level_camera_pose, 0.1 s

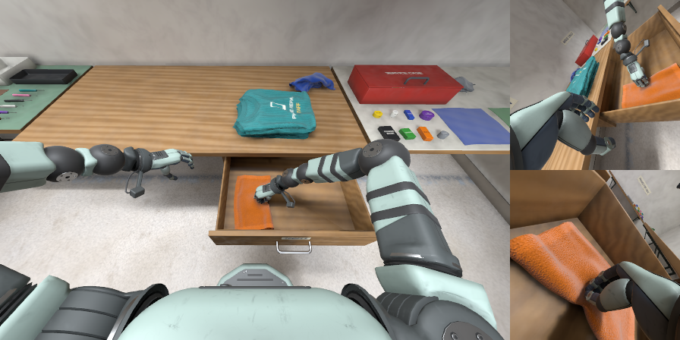R 35 710 325, 0 100 0, -100 0 1, 0, tips 13 37 102, 18 45 104, 3 48 104, -11 46 103. L -233 465 317, 13 98 12, -74 18 -64, 48, tips 12 -9 104, 18 -69 105, 3 -69 105, -11 -71 102. Base. Head 0 55. Camera 1368, 0 82 57, 100 0 0
R509678331500600500400500501000t500500500i500500500m500500500r500500500 L442616329513598512426518436048t500500500i500500500m500500500r500500500 B500500500 E500500

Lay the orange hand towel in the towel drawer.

R511678331500600500400500501000t500499500i500499500m500499500r500497500 Lm500501500 E500499
